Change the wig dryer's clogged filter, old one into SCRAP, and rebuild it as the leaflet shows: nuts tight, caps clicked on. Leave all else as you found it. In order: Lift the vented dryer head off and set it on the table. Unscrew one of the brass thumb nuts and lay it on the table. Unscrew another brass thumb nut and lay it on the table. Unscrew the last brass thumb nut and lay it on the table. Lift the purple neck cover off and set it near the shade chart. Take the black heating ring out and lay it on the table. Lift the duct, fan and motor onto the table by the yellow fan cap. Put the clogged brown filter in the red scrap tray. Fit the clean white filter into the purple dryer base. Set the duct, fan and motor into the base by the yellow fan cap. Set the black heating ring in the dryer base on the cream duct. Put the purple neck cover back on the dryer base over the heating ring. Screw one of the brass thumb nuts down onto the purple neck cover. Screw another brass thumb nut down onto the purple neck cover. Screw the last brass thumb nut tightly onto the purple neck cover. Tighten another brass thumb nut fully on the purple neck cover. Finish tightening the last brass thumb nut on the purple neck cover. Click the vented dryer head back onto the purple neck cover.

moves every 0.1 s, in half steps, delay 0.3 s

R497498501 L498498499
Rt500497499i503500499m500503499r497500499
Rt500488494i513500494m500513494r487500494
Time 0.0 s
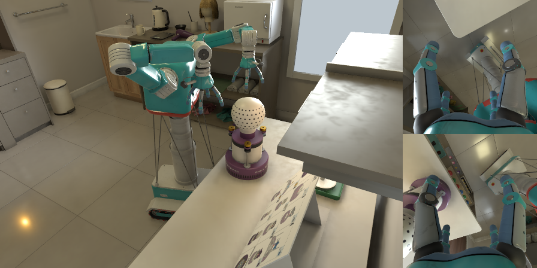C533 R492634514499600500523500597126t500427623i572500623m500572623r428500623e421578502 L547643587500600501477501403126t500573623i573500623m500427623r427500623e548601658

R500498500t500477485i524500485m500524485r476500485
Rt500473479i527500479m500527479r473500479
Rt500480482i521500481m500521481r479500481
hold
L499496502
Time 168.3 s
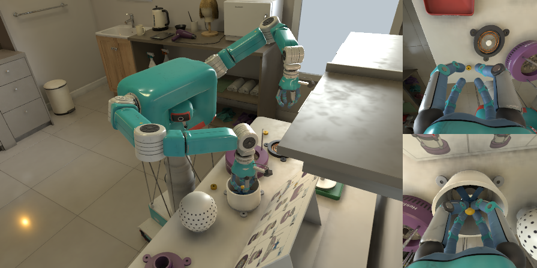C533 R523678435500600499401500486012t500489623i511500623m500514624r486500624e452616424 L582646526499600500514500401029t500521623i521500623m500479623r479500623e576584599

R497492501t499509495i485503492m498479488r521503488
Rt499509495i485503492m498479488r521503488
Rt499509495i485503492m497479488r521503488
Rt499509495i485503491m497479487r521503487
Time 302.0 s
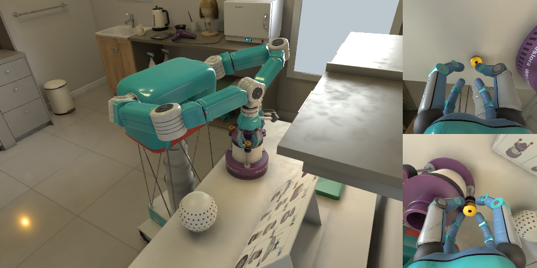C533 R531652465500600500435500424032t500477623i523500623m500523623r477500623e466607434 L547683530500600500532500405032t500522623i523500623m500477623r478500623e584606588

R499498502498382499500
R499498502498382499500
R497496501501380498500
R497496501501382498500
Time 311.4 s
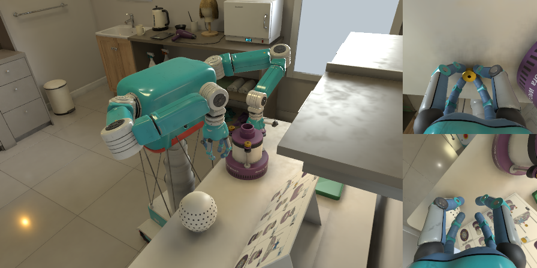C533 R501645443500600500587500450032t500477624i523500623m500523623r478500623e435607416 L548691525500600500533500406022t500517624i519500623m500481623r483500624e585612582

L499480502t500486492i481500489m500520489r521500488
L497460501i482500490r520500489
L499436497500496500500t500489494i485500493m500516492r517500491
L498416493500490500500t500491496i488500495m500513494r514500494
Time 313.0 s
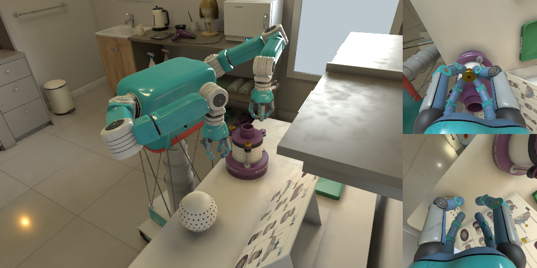C533 R501645443500600500587500450032t500477624i523500623m500523623r478500623e435607416 L549643498500600501600500509019t500515623i517500622m500483623r485500623e570584565

L499524487500478500500
L500530496500490500500t500491495
L500520500
hold
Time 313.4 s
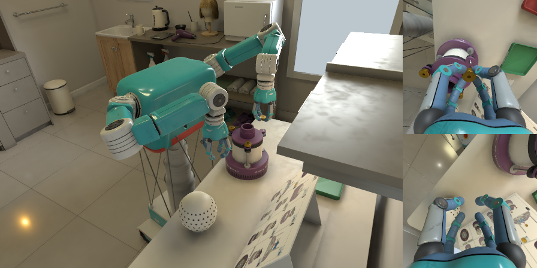C533 R501645443500600500587500450032t500477624i523500623m500523623r478500623e435607416 L549642490500600500589500546020t500515623i517500622m500483623r485500623e567583559

hold
hold
hold
L499504504499476502500
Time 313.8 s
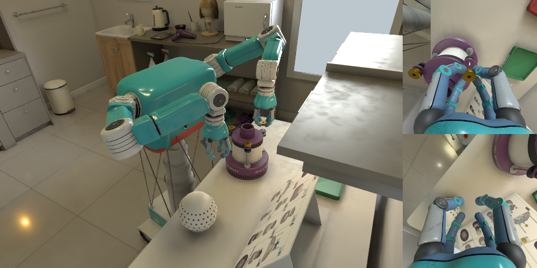C533 R501645443500600500587500450032t500477624i523500623m500523623r478500623e435607416 L549646489500600501587500549020t500515623i517500622m500483623r485500623e568584559

L500510506499454502500
L502512507500456500500
L500512504500468500500
L499512502500482500500
L499510502
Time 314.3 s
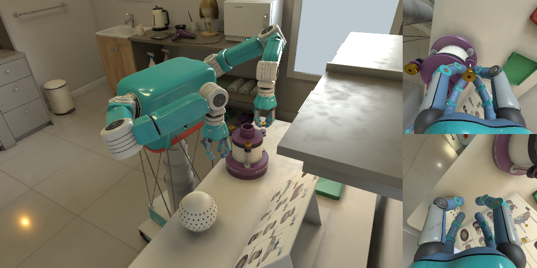C533 R501645443500600500587500450032t500477624i523500623m500523623r478500623e435607416 L549647490499600500575500566020t500515623i517500622m500483623r485500623e568584560

L499510502
L499510502
hold
hold
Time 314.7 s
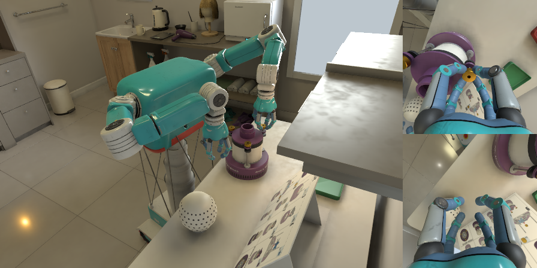C533 R501645443500600500587500450032t500477624i523500623m500523623r478500623e435607416 L549650490500600500567500574020t500515623i517500622m500483623r485500623e568585560

L499500502500516500500t500489495i484500492m501516492r517500491
L499500502500534500500t500488494i483500491m501518491r518500490
L499500502501552498500t500487493i482500490m501519490r519500489
L500500500501570498500
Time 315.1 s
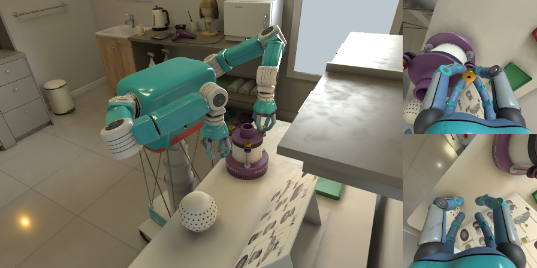C533 R501645443500600500587500450032t500477624i523500623m500523623r478500623e435607416 L549652490500600500568500573019t500515623i517500622m500482623r485500623e569585559

L498500499500592500500m501519490
L498500499500608500500
L498500499499616497500
L498500499499618497500
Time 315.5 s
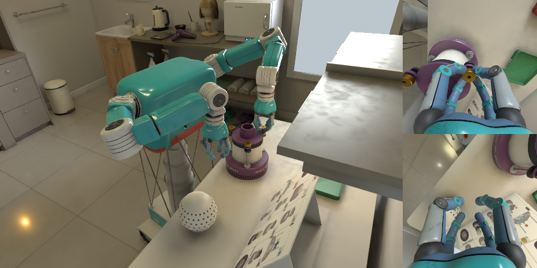C533 R500645443500600500587500450032t500477624i523500623m500523623r478500623e435607416 L549652490500600500593500537019t500515623i517500622m500483623r485500623e570589559

L497500501500618500500
L498500499500618500500e505516498
L497500501501618498500
L497500501499618497500
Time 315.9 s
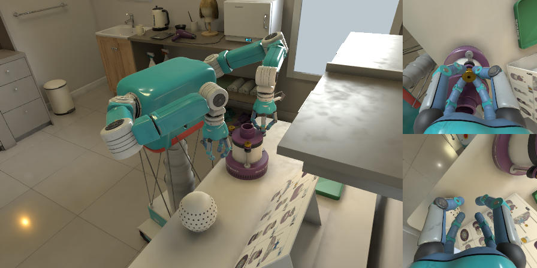C533 R501645443500600500587500450032t500477624i523500623m500523623r478500623e435607416 L549652490500600500589500455019t500515623i517500622m500483623r485500623e572594559

L497500501500618500500
L499500502500618500500
L499500502499618497500
L499500502499616497500
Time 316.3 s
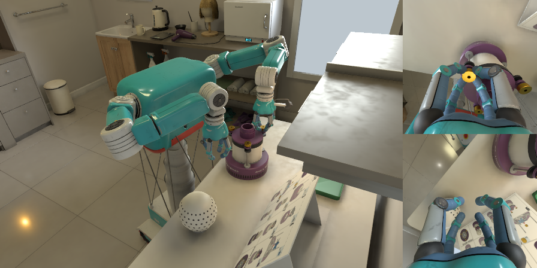C533 R501645443500600500587500450032t500477624i523500623m500523623r478500623e435607416 L549652490500600500523500403019t500515623i517500622m500483622r485500623e573597558

L499500502500618500500
L499500502500618500500
L499500502501618498500e503510499
L499500502501618498500
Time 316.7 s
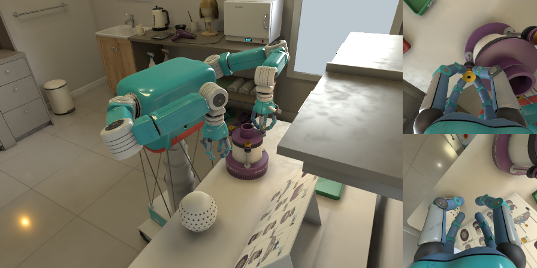C533 R501645443500600500587500450032t500477624i523500623m500523623r478500623e435607416 L548652490500600500441500419019t500515623i517500622m500483622r485500623e575601558

L499500502500616500500
L499498502500616500500
L501498503498618499500
L501498503498618499500
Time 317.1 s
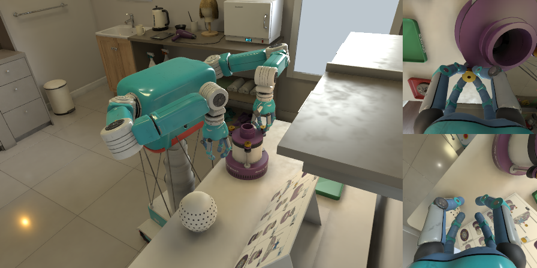C533 R500645443500600500587500450032t500477624i523500623m500523623r478500623e435607416 L548652490500600500400500493019t500515623i517500622m500483622r485500623e575604558

L501498503501616498500t500489495i484499492m501517491r517499491
L501498503501614498500t500492496i488499494m501514493r513499493
L501498503500616500500t500491496i487499494m501515493r514499493
L501498503500608500500t500491496i488499494m501514493r513499494
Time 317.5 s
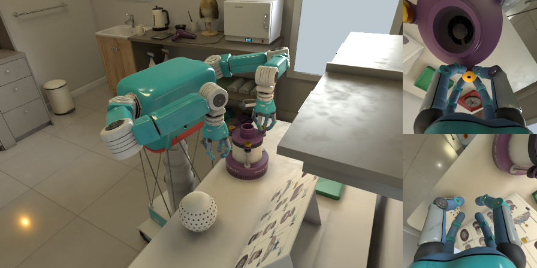C533 R501645443500600500587500450032t500477624i523500623m500523623r478500623e435607416 L549652490500600500431500572019t500515623i517500622m500483623r485500623e576608557

L499498502501568498500i486499493m501515492r514499493
L499498502501524498500t500490495i484499492m501517491r516499492
L499498504500504500500t500488494i483499491m501519490r518499490
Lt500487493i482499490m501519489
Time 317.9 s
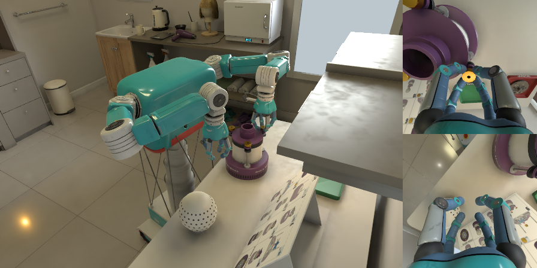C533 R501645443500600500587500450032t500477624i523500623m500523623r478500623e435607416 L549652490499600500503500600019t500515623i517500622m500482623r485500623e576610557

Lt500491495i486499493m501515492r514499492
L499498502500494500500t500497499i495500498m500505498r505500498
L499498502500486500500t500501500i501500500m500499500r499500500e499492502
L499498502500468500500t500502500i502500500m500498500r498500500
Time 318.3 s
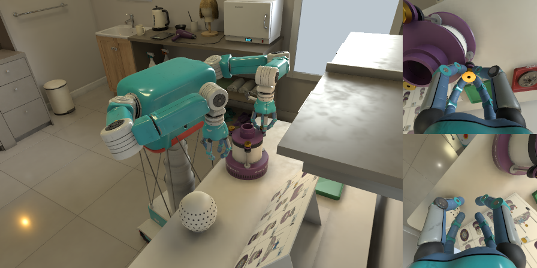C533 R501645443500600500587500450032t500477624i523500623m500523623r478500623e435607416 L549652490500600500508500600019t500515623i517500622m500483622r485500623e576610557

L499498502500448500500t500503500i503500500m500497500r497500500
L499498502500420500500t500504500i504500500m500497500r496500500
L499496502500396500500m500497500
L497496501500384500500i502500500m500499500
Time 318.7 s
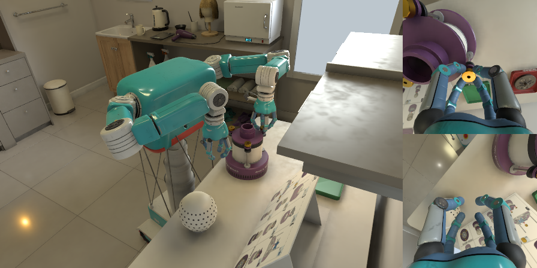C533 R500645443500600500587500450032t500477624i523500623m500523623r478500623e435607416 L549652490500600500490500600024t500517623i519500622m500480623r482500623e576609557

L497496501499384502500t500502500r498500500
L499496502497384501500t500502500i499500500r498500500
L499498502500382500500i499500500e498482506
L497498501500382500500t500501500
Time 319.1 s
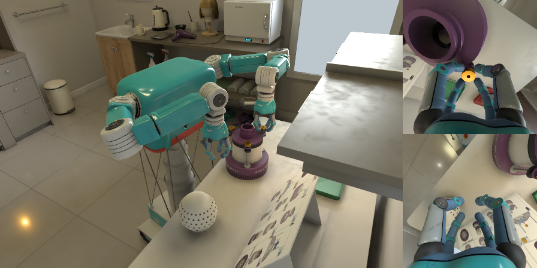C533 R501645443500600500587500450032t500477624i523500623m500523623r478500623e435607416 L549652490500600501424500565030t500520623i523500623m500477623r479500623e576607557

L498496499500382500500i500500501
L499496502499382502500
L499496502499382502500
L497498501500384500500e495480502
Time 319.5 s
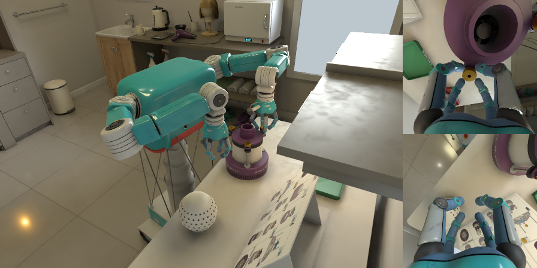C533 R501645443500600500587500450032t500477624i523500623m500523623r478500623e435607416 L549652490500600500401500483032t500522623i522500623m500477623r478500623e575603558

L497498501500382500500
L497496501500382500500
L499498502499384502500
L500496500499384502500
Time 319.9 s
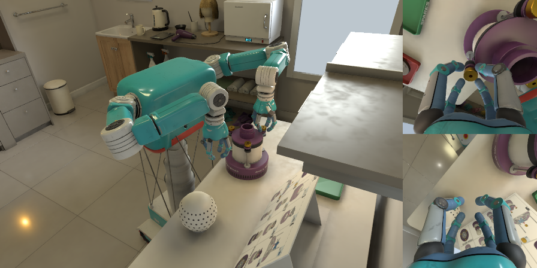C533 R501645443500600500587500450032t500477624i523500623m500523623r478500623e435607416 L549652490500600500450500413032t500522623i522500623m500477623r477500623e575599559

L499496502500384500500e493480502
L497496501500382500500
L497498501499384502500
L499498502499382502500e490476503
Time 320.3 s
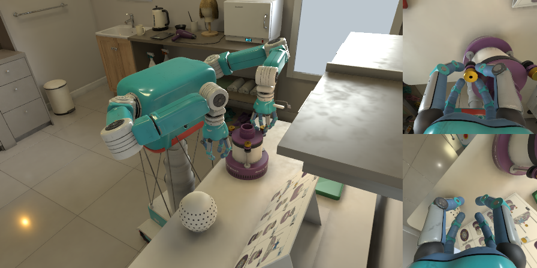C533 R501645443500600500587500450032t500477624i523500623m500523623r478500623e435607416 L549652490500600500534500406032t500522623i522500623m500477623r477500623e573596559

L499496502502384501500
L497496501502384501500
L497498501500384500500
L498498499499384502500
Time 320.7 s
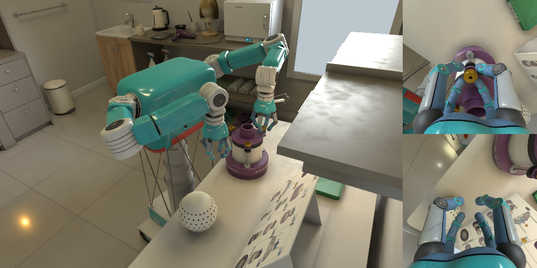C533 R501645443500600500587500450032t500477624i523500623m500523623r478500623e435607416 L549652490500600500594500466032t500522623i522500623m500477623r477500623e571591560

L497496501499390502500
L497496501500432500500
L499496502500476500500
L499498502500496500500
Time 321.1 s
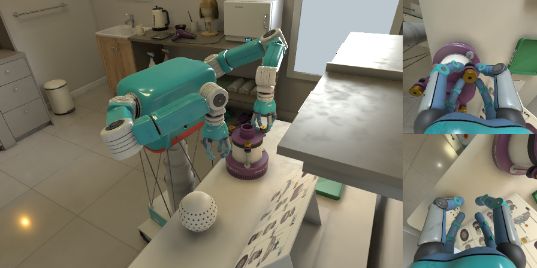C533 R501645443500600500587500450032t500477624i523500623m500523623r478500623e435607416 L549652490499600500587500550031t500522623i522500623m500478623r477500623e569587560

hold
Lt500496500i495500500m500503500r505500500
L498496499500502500500t500495500i494500500m500504500
L496496499500504500500t500495500i494500500m500504500r505500500
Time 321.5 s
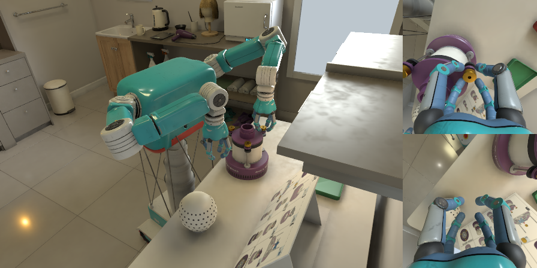C533 R501645443500600500587500450032t500477624i523500623m500523623r478500623e435607416 L549652491500600500575500567031t500522623i522500623m500478623r477500623e569586560

L498498499500508500500t500495500i494500499m500504500r506500499
L498498499500516500500t500495500i494500499m500504500r503500500
L497496501500530500500t500499499i498500499m500501500r501500499
L497498501498548499500t500495497i490500496m500507497r509500496
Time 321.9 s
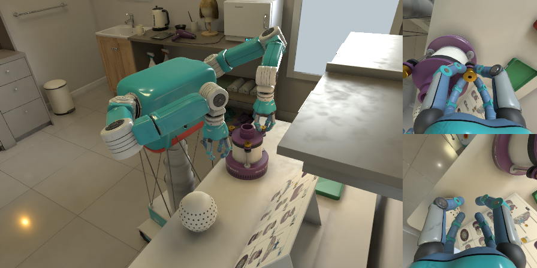C533 R501645443500600500587500450032t500477624i523500623m500523623r478500623e435607416 L549652490500600500577500564022t500517623i517500624m500482623r482500624e569586559

L499498502498578499500t500489494i483500491m500514492r517500491
L499498502501602498500t500485493i479500488m500519490r521500489
L500498500501614498500t500486493m500518490e507516498
L500496500501616498500
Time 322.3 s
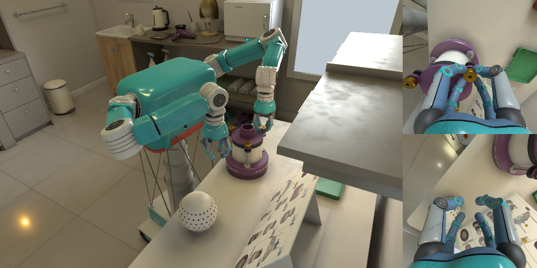C533 R501645443500600500587500450032t500477624i523500623m500523623r478500623e435607416 L549652490500600500595500531020t500516623i516500624m500483623r483500623e570589560

L499496502498618499500
L499496502498620499500
L499496502500618500500
L497498501501616498500
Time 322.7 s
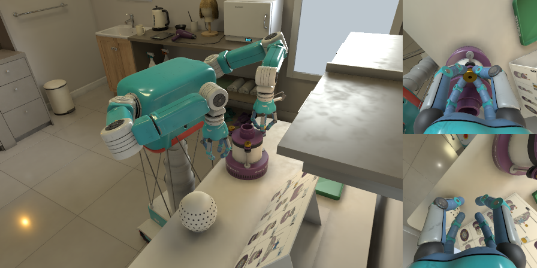C533 R501645443500600500587500450032t500477624i523500623m500523623r478500623e435607416 L549652490500600500586500448019t500516623i515500623m500484622r483500623e572593559

L497496501499618497500
L499496502498618499500
L499498502500618500500e504512500
L499496502501618498500
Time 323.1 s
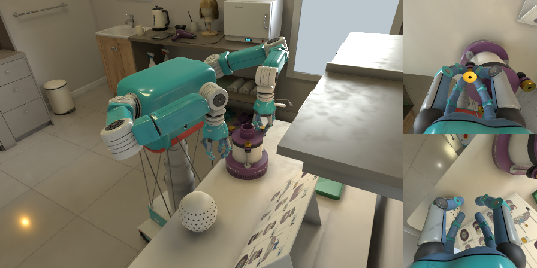C533 R501645443500600500587500450032t500477624i523500623m500523623r478500623e435607416 L549652490500600500515500401019t500516623i515500623m500484622r483500623e574598559

L499496504501618498500
L499498504501616498500
L499498504500618500500
L499498504500618500500
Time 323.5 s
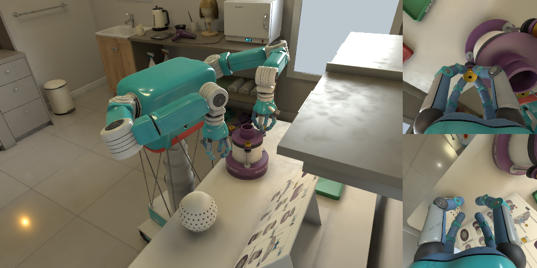C533 R501645443500600500587500450032t500477624i523500623m500523623r478500623e435607416 L549652490500600500433500425019t500516623i515500623m500484622r484500623e575601558

L500498504501616498500
L500498504499616497500
L501498503500618500500
L501498503500618500500
